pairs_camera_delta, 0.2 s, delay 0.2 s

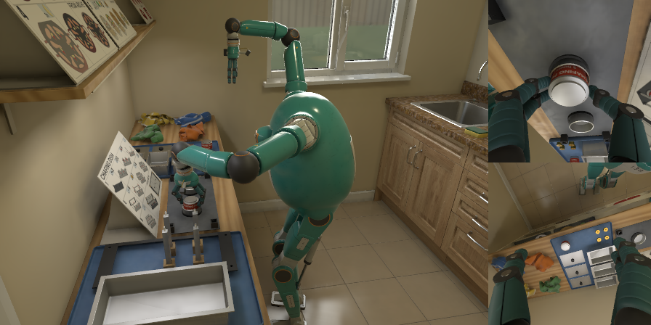R -50 -419 1713, 1 90 44, -10 43 -89, 126, tips 0 -75 146, 12 74 147, -12 74 147. L -207 148 1350, 4 79 61, -99 -2 10, 51, tips 0 34 145, 12 -35 146, -12 -34 146. Base. Camera 775, -1 -90 -43

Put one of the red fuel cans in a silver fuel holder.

R: position x=+0 y=+0 z=+0 | L: position x=+0 y=+4 z=+2 grip=-15 thumb thumb_x=+0 thumb_y=-13 thumb_z=-3 index index_x=+0 index_y=+11 index_z=-2 middle middle_x=+0 middle_y=+10 middle_z=-2
